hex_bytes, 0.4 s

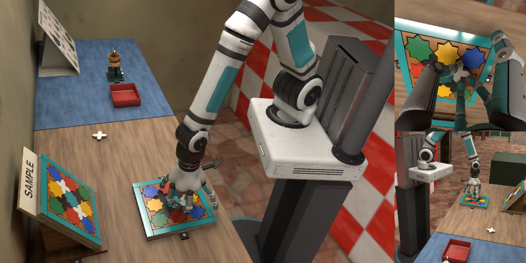R 41 763 688, 0 100 0, -39 0 -92, 25, tips 0 -22 146, 90 -29 145, 11 17 146, -10 16 146, -90 -30 144. Base. Camera 814, 6 58 81, 99 -10 0

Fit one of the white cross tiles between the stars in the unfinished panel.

7FF7FE898800800800EFF8007EE8018327F57EE80C80D8017F480D8027CE7F07E6800800800
